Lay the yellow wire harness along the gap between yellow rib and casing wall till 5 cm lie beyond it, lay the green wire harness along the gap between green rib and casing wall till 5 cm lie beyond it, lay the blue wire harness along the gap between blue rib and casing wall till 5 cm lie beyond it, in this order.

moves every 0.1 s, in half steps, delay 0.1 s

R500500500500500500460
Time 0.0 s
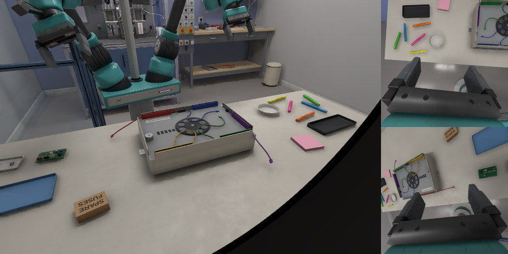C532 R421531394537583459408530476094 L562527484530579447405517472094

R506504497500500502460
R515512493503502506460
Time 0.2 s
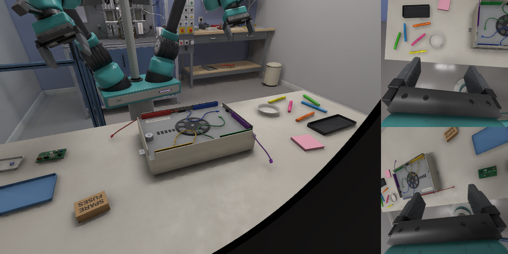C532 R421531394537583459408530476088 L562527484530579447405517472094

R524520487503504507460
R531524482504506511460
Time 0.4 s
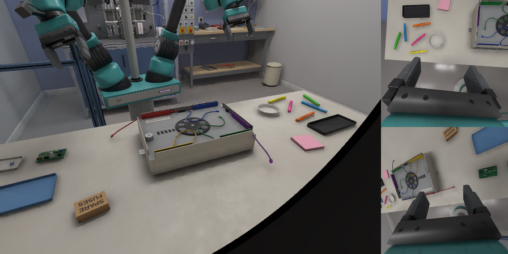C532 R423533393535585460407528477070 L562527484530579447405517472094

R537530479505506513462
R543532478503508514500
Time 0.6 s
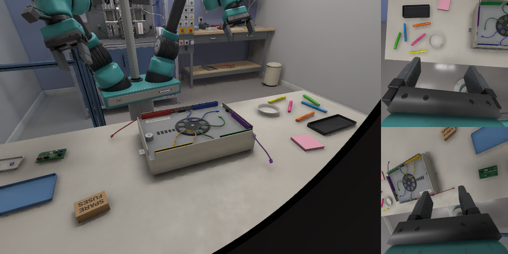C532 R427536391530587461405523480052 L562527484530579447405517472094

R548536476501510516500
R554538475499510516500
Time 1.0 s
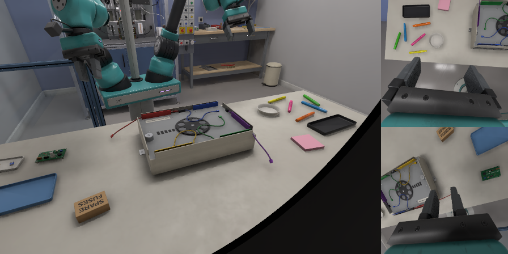C532 R438544386516590460402512487028 L562527484530579447405517472094

R572542474489512516500
R579544477485512515500
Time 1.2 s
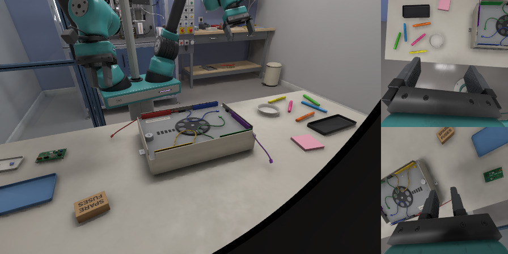C532 R445549383508590457401505491028 L562527484530579447405517472094

R586544479482512514500
R590544483478512510500
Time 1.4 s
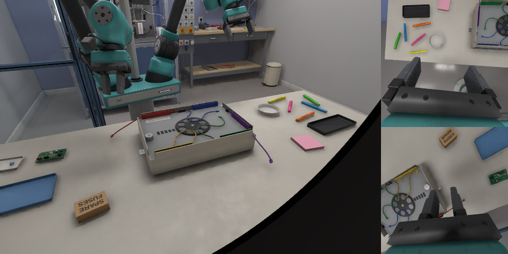C532 R454554380501587451400498495028 L562527484530579447405517472094

R593542486475510507500
R596542492474508503500
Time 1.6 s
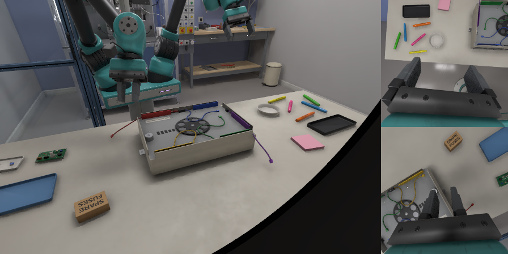C532 R464558379495583444400495500028 L562527484530579447405517472094

R595540498473506499500
R590536503475502495500
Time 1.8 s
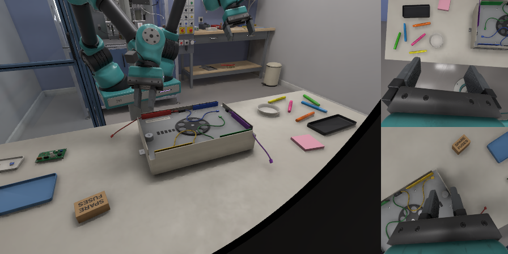C532 R475563378493577436400494504028 L562527484530579447405517472094

R581532507477502494500
R565526508480500494500
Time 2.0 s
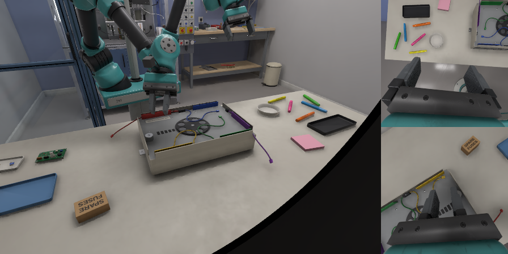C532 R484567378494571429400496505028 L562527484530579447405517472094

R550518507485500495500
R533512504489500496500
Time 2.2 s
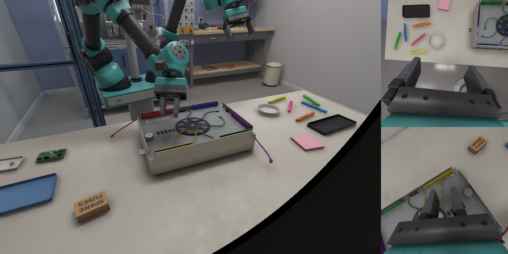C532 R491569379495566425400498505028 L562527484530579447405517472094

R519508504
hold
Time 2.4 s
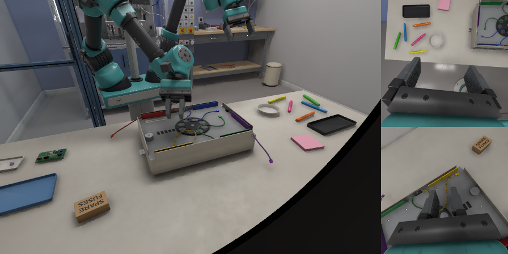C532 R494570380496563423400500506028 L562527484530579447405517472094

hold
hold
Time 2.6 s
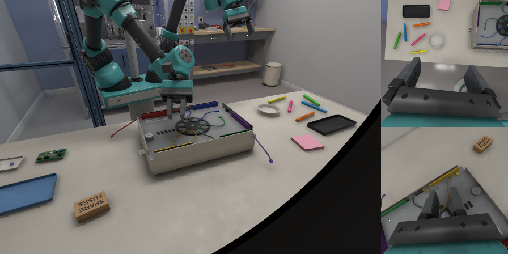C532 R494571380496563422400500505028 L562527484530579447405517472094

hold
R497514486
R496530470500498500500
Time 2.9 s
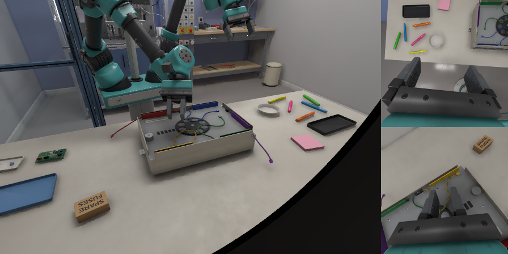C532 R494571380496563422400500505028 L562527484530579447405517472094

R496546456
R495550452
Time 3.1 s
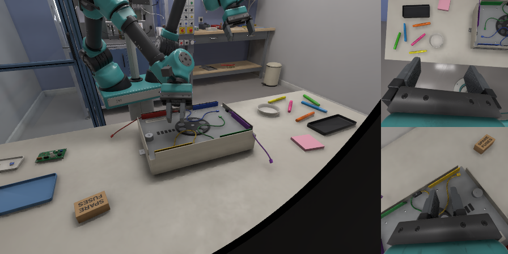C532 R494574377496563423400500505028 L562527484530579447405517472094

R497550462
R499542472
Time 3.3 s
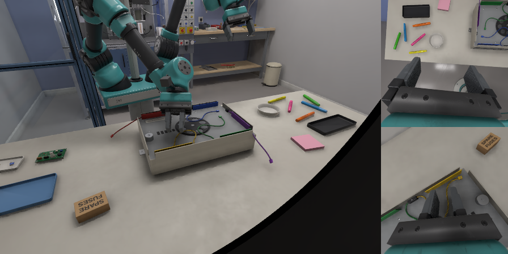C532 R494579372496563423400500505028 L562527484530579447405517472094

R499528484
R499516496
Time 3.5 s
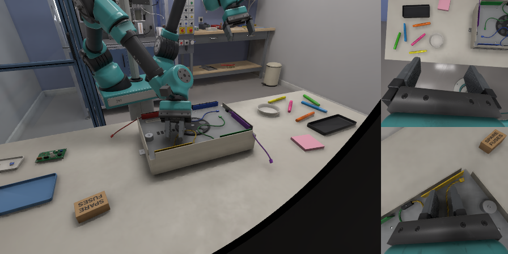C532 R493584368496563423400500505028 L562527484530579447405517472094

hold
hold
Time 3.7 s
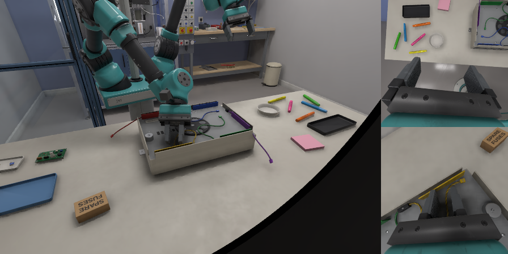C532 R493586368496563422400500505028 L562527484530579447405517472094

R500506500500500500472
hold
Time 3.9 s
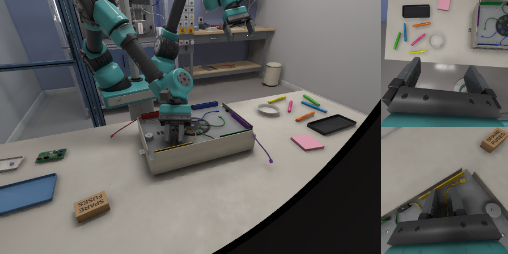C532 R493586368496563422400500505028 L562527484530579447405517472094

hold
hold
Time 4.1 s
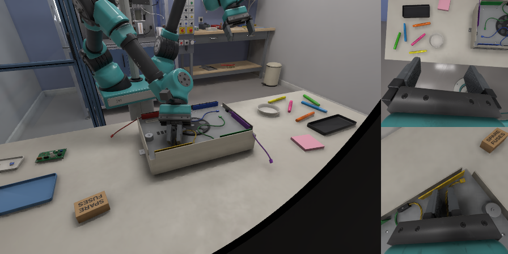C532 R493586368496563422400500505012 L562527484530579447405517472094

hold
hold
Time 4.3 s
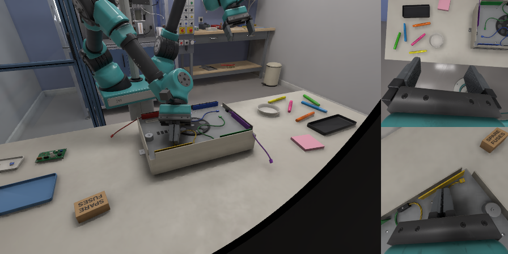C532 R493586368496563422400500505002 L562527484530579447405517472094

R502494500
R502476500
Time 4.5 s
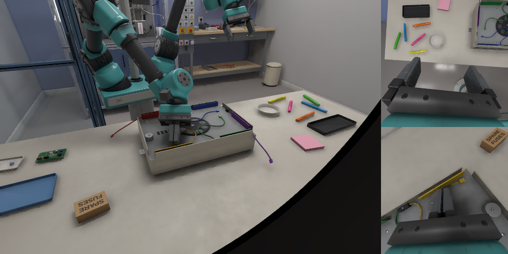C532 R493586368496563422400500505002 L562527484530579447405517472094

R499448496
R496426491500504500500
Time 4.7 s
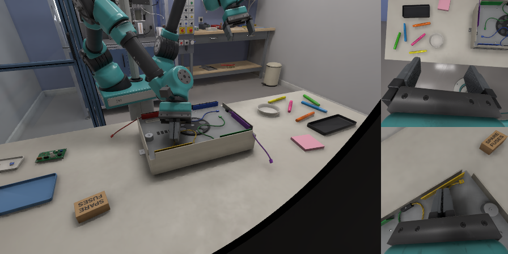C532 R493582368496563422400500505002 L562527484530579447405517472094

R490418478496512501500
R482420459494520501500
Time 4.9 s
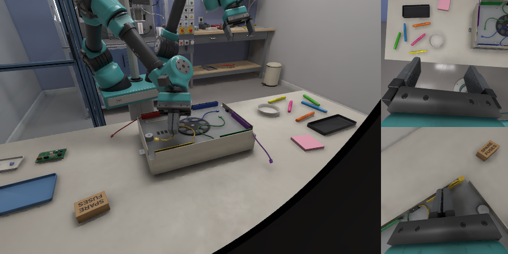C532 R493573366495562422400500507002 L562527484530579447405517472094

R479424445492526502500
R476428441490530502500
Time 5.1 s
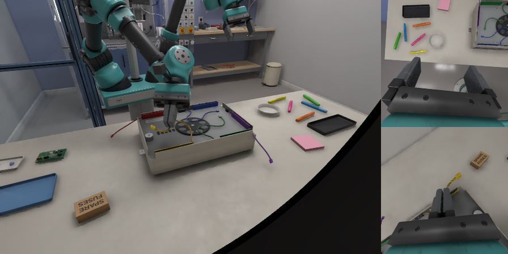C532 R491565361488561421401500515002 L562527484530579447405517472094

R479438445490528502500
R481450455492524502500
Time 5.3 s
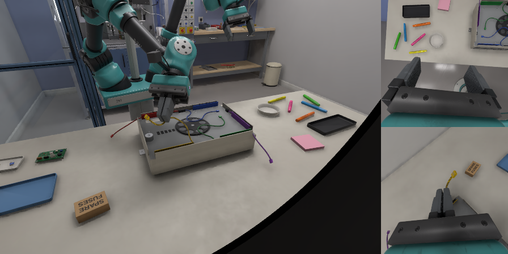C532 R488557354479558421403500526002 L562527484530579447405517472094

R487462466494518503500
R491472475494512503500
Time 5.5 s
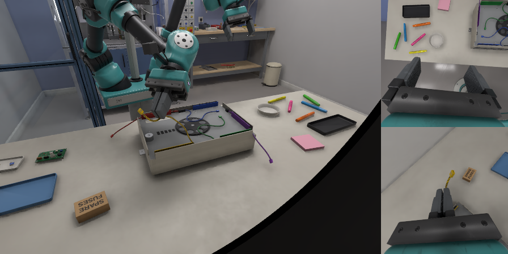C532 R486552350472556422406500534002 L562527484530579447405517472094

R495486487496506501500
R495494493
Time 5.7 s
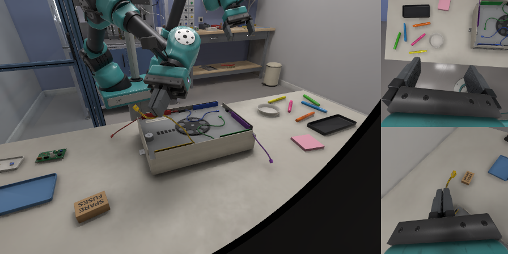C532 R486550348469554422407500537002 L562527484530579447405517472094

hold
R500500500
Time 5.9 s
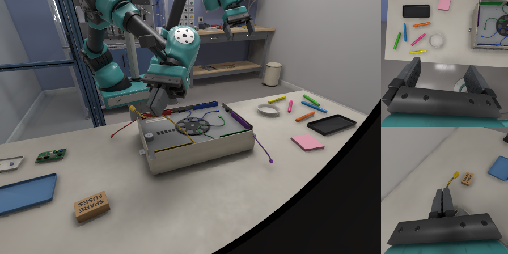C532 R485550347468554422407500538002 L562527484530579447405517472094

hold
hold
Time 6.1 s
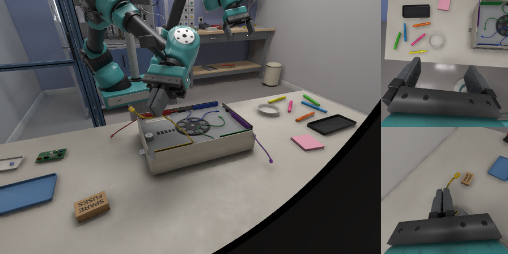C532 R485549347468554422407500538002 L562527484530579447405517472094

hold
R489510496502500500500
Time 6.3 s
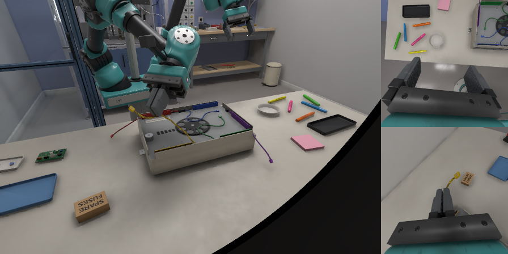C532 R485549347468554422407500538002 L562527484530579447405517472094

R477522494506500499500
R462536491511500496500
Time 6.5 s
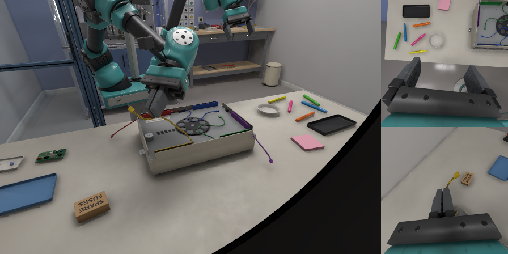C532 R483551347468555423407500538002 L562527484530579447405517472094

R454548493513500493500
R449564491515500493500
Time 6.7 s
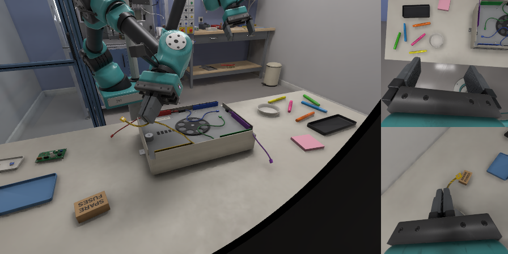C532 R479555346470559425407500538002 L562527484530579447405517472094

R454572495515500493500
R458574496515500495500
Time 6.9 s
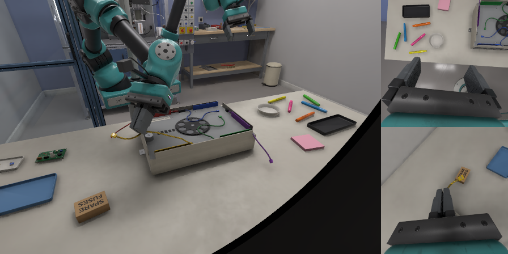C532 R474563345471564429407500538002 L562527484530579447405517472094

R467572498513500495500
R475568499
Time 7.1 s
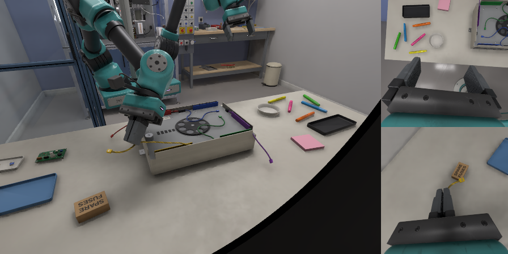C532 R469571345472568432407500538002 L562527484530579447405517472094

R482558501504500499500
R487540509
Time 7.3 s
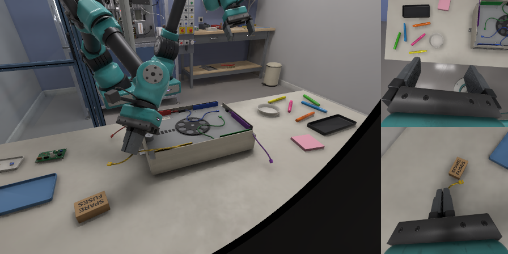C532 R467578345473570434407500538002 L562527484530579447405517472094

R488524512
R490518510500500500500
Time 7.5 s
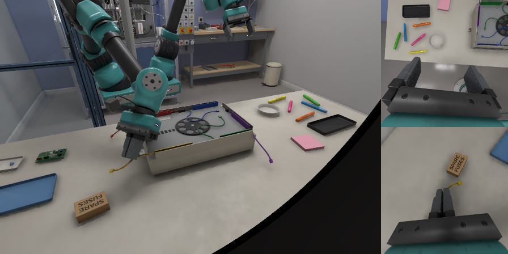C532 R466582346473571434407500538002 L562527484530579447405517472094

R491516506
hold
